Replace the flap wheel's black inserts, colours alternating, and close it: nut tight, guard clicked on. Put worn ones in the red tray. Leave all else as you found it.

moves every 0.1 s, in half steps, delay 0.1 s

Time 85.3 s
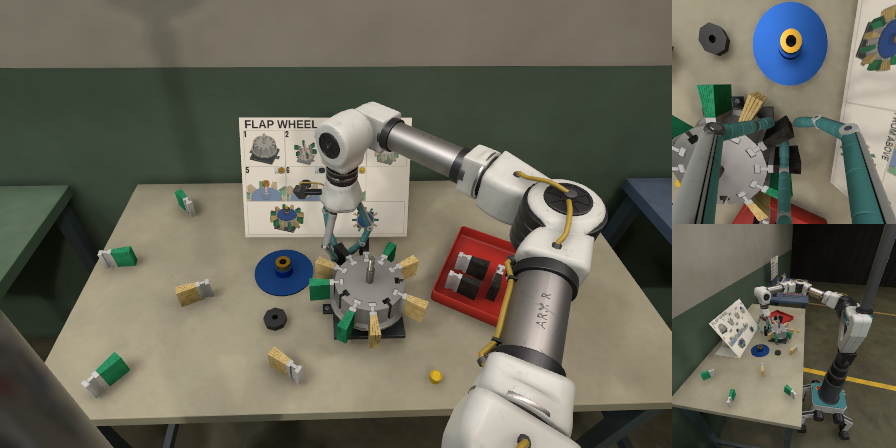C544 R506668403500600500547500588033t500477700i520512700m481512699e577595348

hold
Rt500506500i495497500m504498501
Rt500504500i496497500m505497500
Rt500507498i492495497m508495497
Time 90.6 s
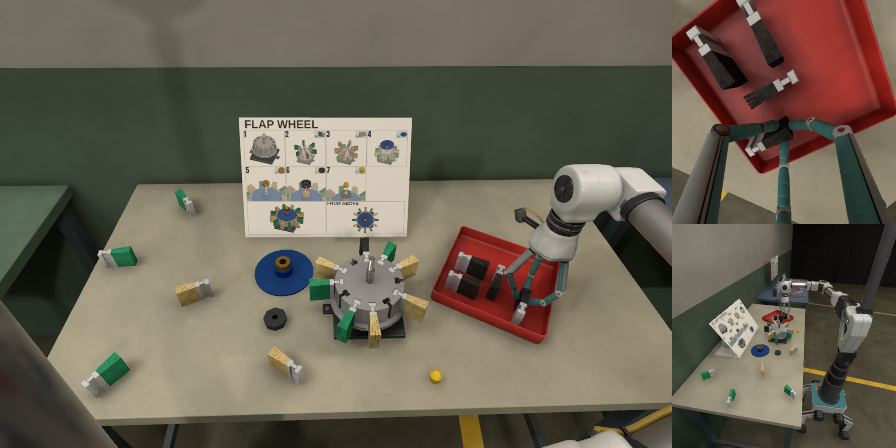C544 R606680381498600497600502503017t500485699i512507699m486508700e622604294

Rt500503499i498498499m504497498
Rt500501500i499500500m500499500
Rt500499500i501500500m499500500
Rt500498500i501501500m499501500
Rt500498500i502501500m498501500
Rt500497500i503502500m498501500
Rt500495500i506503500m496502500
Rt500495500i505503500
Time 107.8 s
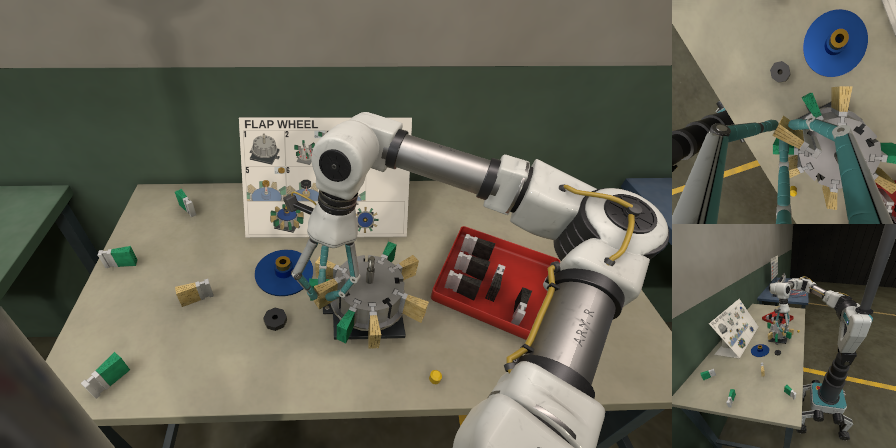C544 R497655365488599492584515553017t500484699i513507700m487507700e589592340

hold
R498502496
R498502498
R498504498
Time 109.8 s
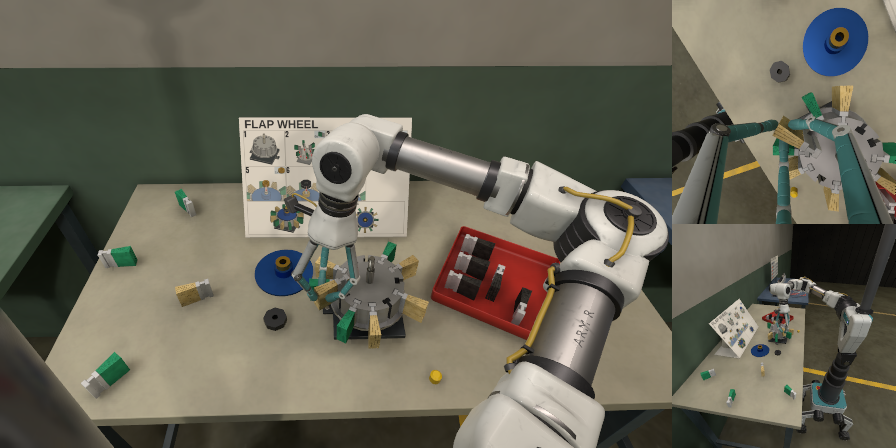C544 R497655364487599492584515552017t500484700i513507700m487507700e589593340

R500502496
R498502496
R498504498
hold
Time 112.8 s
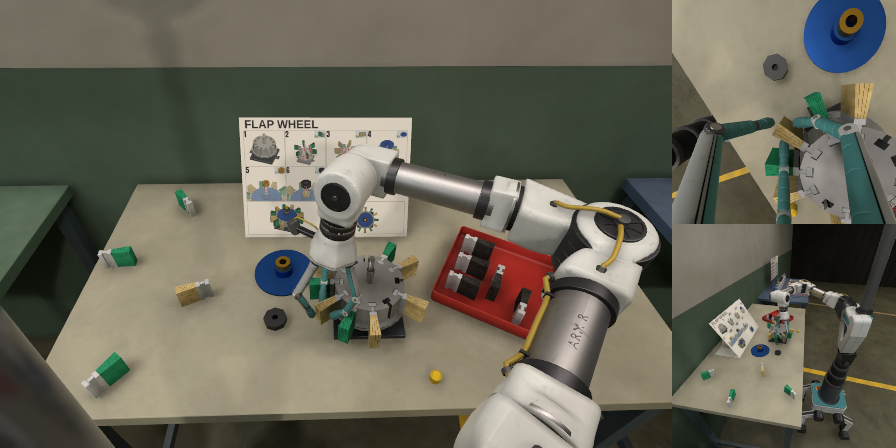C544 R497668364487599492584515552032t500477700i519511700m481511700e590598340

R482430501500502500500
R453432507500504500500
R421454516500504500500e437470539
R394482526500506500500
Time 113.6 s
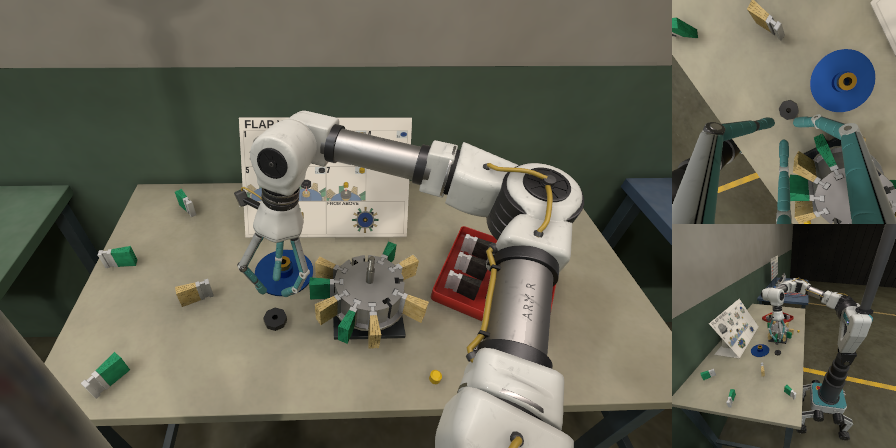C544 R471658371487599492587515547033t500477700i520511700m480512700e568591352

R374520529502508502500e391506532
R374522529502510502500e388504526
R374520529502510502500
R374522529502508502500
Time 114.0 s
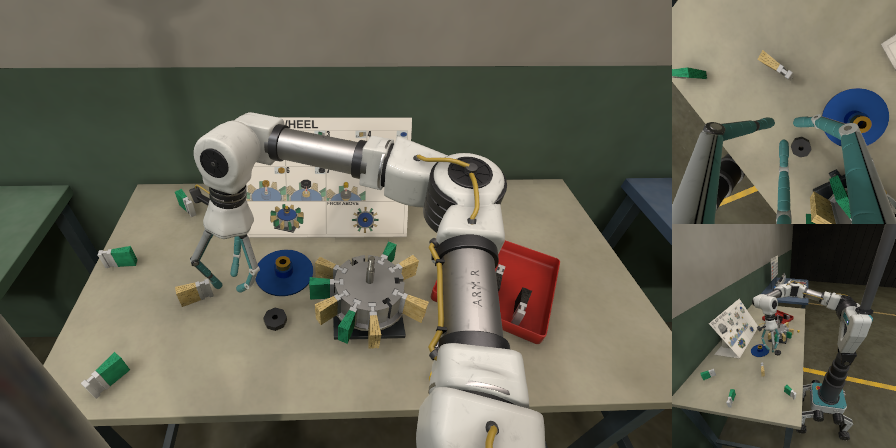C544 R449662377486599492589515542033t500477700i520511700m480512700e547592358

R372522529502508502500
R372522529502508502500
R396516520
R441508512502504500500
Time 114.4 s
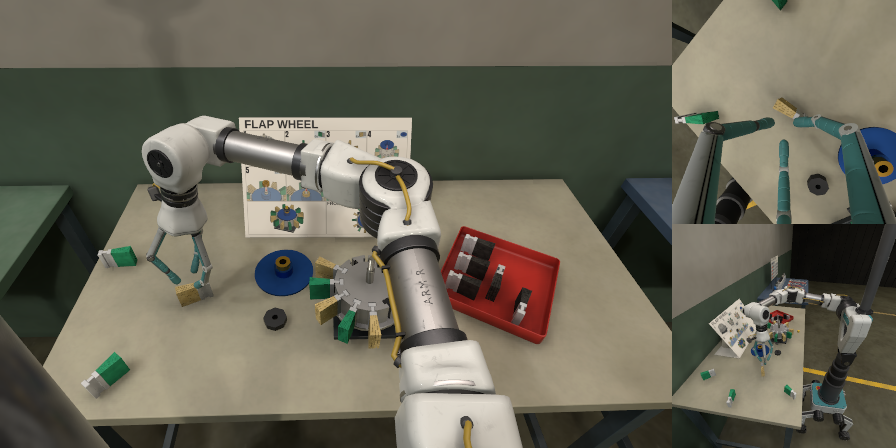C544 R428666382486599493591516538033t500477700i520511700m480512700e523595360

hold
R498498500
hold
hold
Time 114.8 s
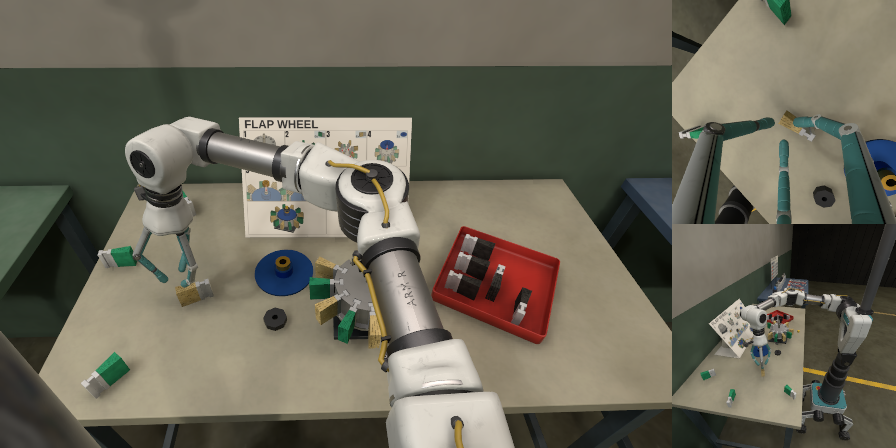C544 R421667384486599493592516536033t500477700i520511700m480512700e516596359

R498516498t500498500i502501500m498501500
R498534498
R498548496
R498550496
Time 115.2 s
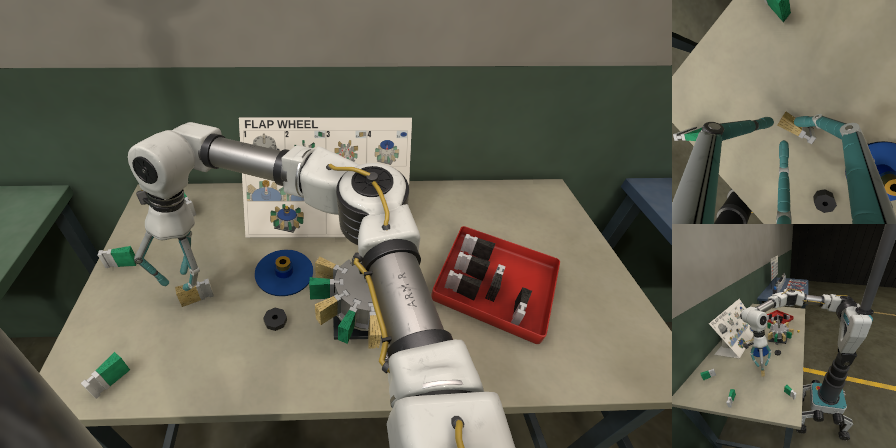C544 R421671384485599494592516536037t500475700i522512700m478512700e516597360

R498550498
R498546498502500502500
R498532498
hold
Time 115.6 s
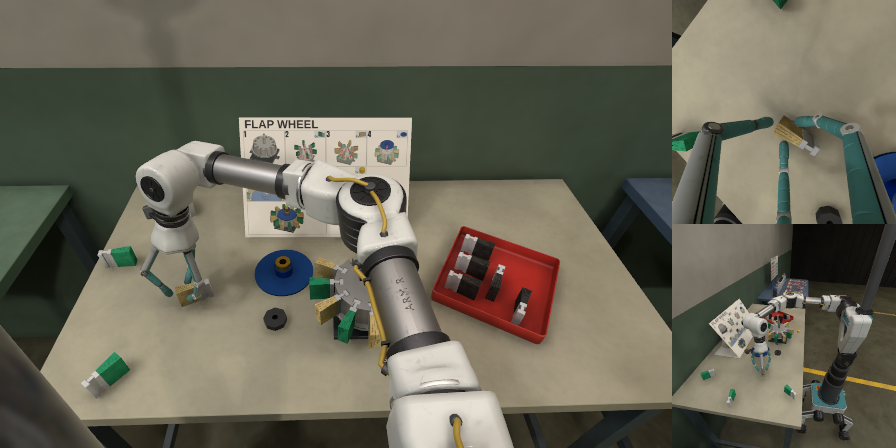C544 R421680383485599494592516537038t500475700i522512700m478513700e516602360

hold
hold
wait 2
Rt500509500i490494500m510494500
hold
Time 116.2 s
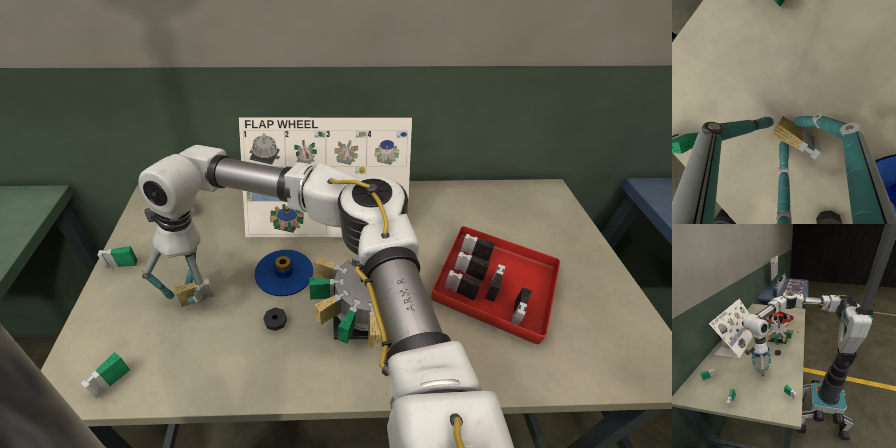C544 R421681383484599494592517537038t500475700i522512700m478513700e517603360

hold
Ri496498500m504498500
Rt500504499i494498498m506497498
Rt500505499i492497498m508496497
Rt500506499i490496497m510495496
Rt500507498i489495496m512494495
Rt500508498i487495495m513494494
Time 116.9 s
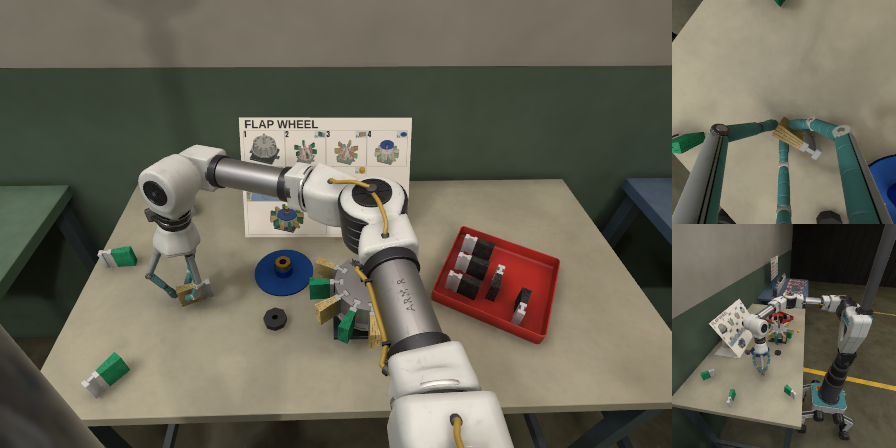C544 R421681383484599494592517537018t500484700i513507700m487507700e517603360

Rt500508497i486494494m514494494
hold
hold
hold
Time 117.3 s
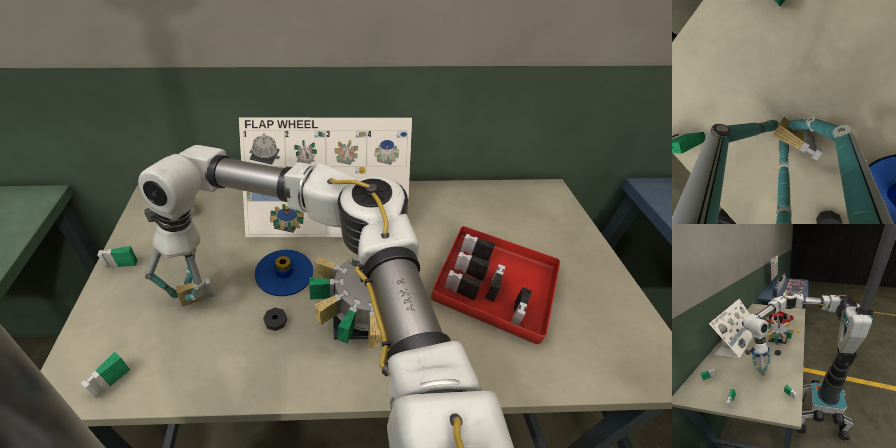C544 R421681383484599494592517537017t500485699i513507700m487507699e517603360

R498464498
R500430498500500498500
R506406500500502498500
R522406502500510498500
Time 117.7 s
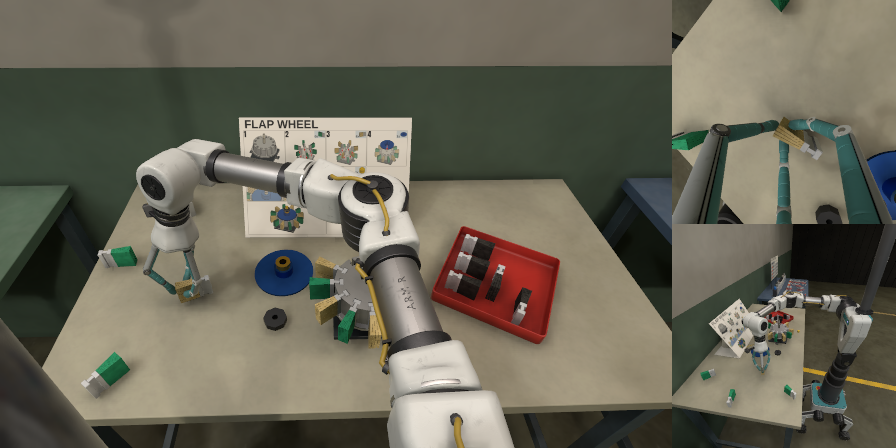C544 R421676384485599494592516537017t500485699i513507699m487508699e517601360

R557424512500530500500
R593442519500552500500
R619456523500568500500
R627464523500572498500e617464489
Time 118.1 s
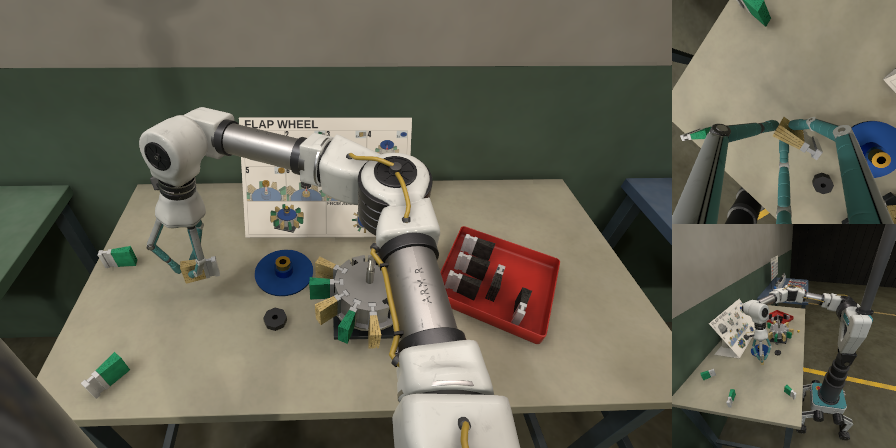C544 R430662386484599497596516521017t500485699i513507699m487508699e526592360

R626466525500572498500e612464482
R624466525498572498500e606466476
R624466525498572498500
R624466525498572498500
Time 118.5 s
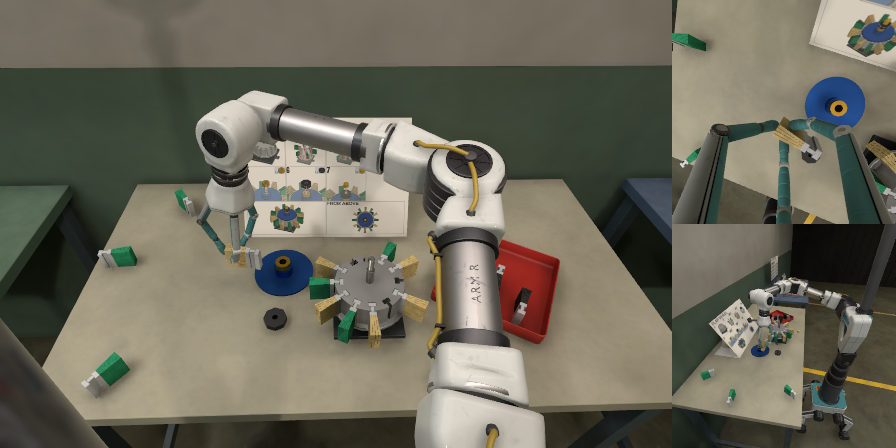C544 R453655391485599505596516477017t500485699i513507699m487508699e548586357

R624470525500572498500
R624476525500574498500
R624484527500574498500
R626488527498572498500
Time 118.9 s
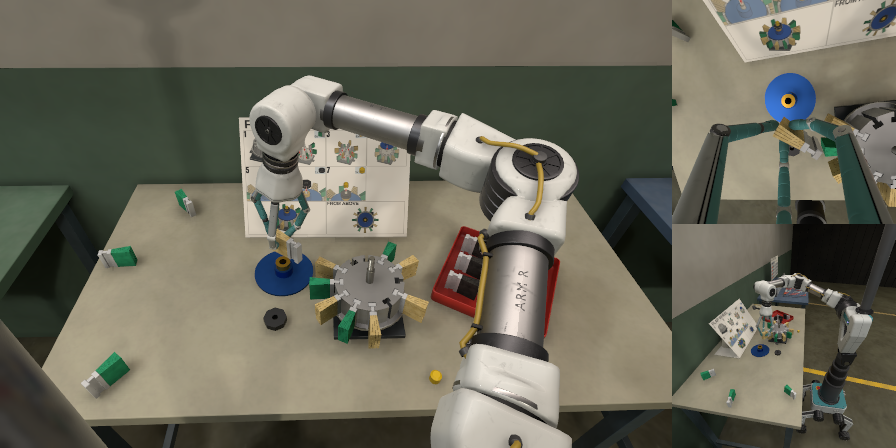C544 R476650397488599511576516436017t500485699i513507699m487508699e565582351

R626492527498572498500
R626494527500572498500e563492461
R624494527500572498500
R618496527500570498500
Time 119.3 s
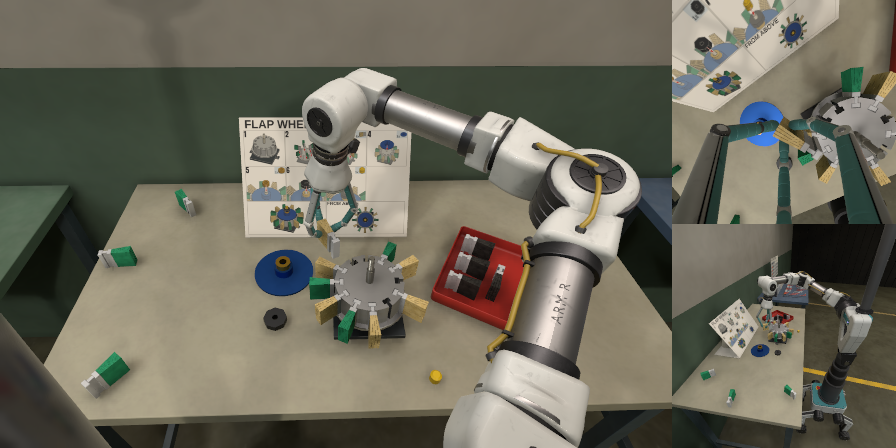C544 R500649402494599514539515409017t500485699i513507699m487508699e579581343

R593514519500554498500
R561530513500534498500
R528528506500516498500
hold
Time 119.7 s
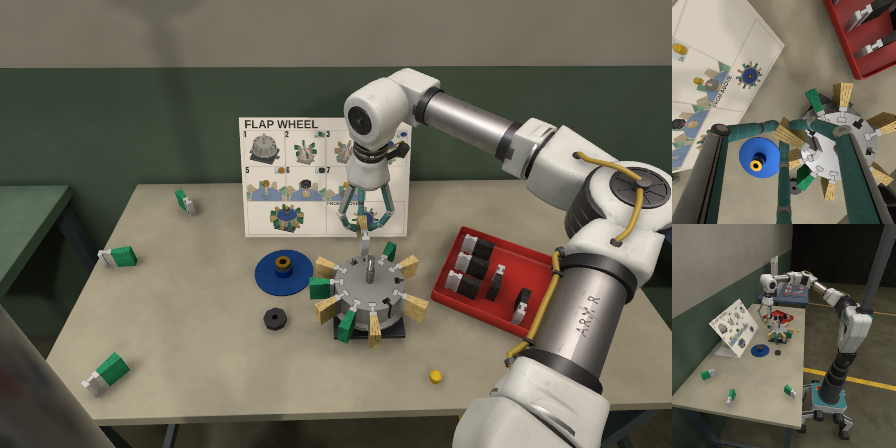C544 R518651406499599515507515401017t500485699i513507699m487508699e587581338

hold
R498498496500500498500
hold
R498498498
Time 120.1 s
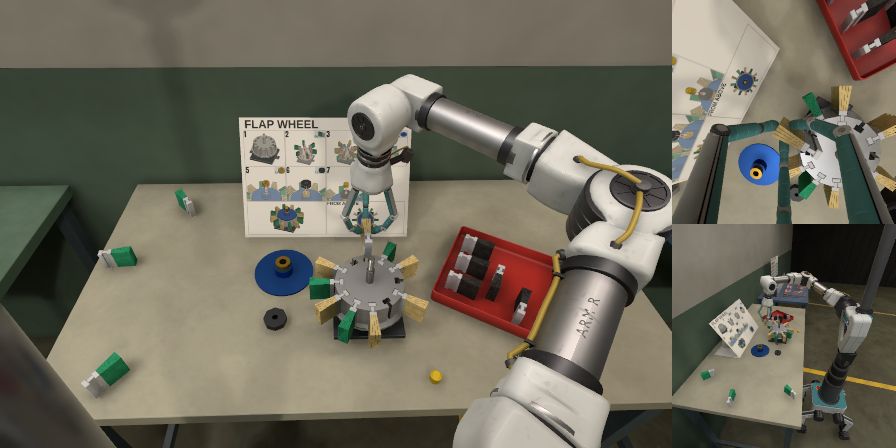C544 R520654407501599515503515401017t500485699i513507699m487508699e587582338

R498500498
R498504498
R498508498
R498508498
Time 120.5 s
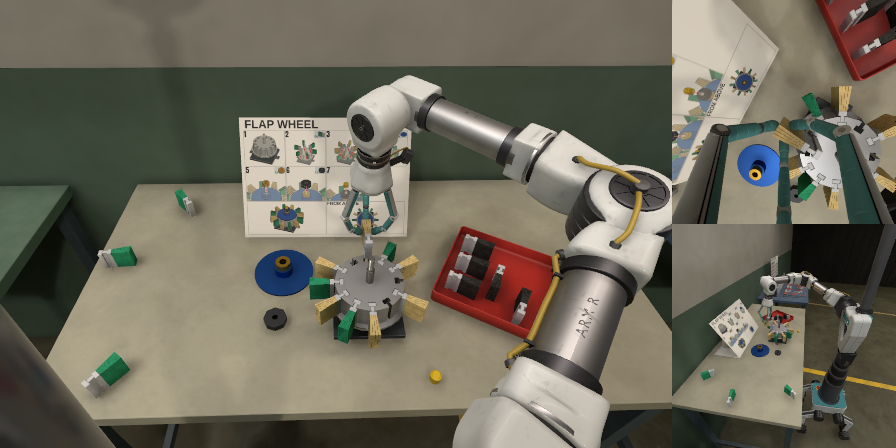C544 R520654407501599515503515401017t500485699i513507699m487508699e587582338

R498506498
R498504498
R498502498
hold
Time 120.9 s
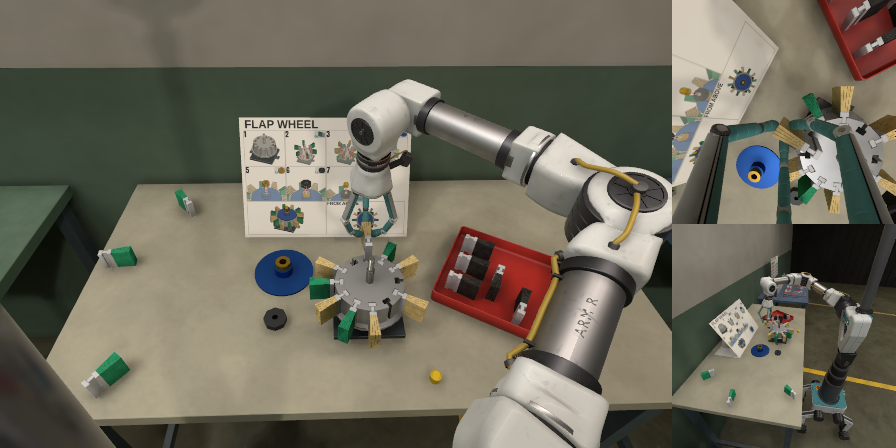C544 R520656407501599515503515401017t500485699i513507699m487508699e587583338

R498502498
R498502498
R498502498
hold
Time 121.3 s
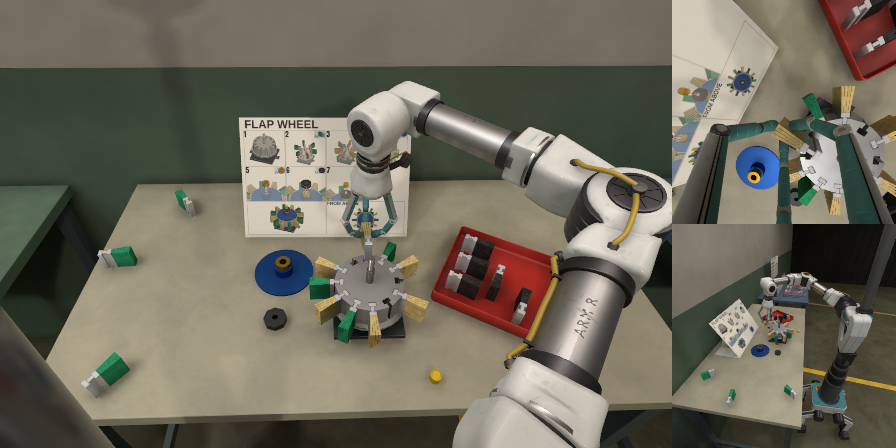C544 R520657407501599515503515401017t500485699i513507699m487507699e587583338

hold
hold
R498486498
R498476498
R498476498
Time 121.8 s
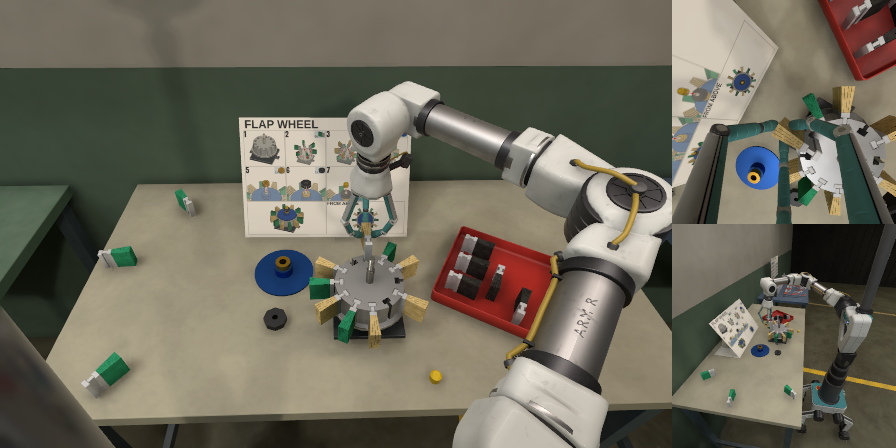C544 R520657407501599515503515401017t500485699i513507699m487507699e587583339

hold
hold
hold
R496500498
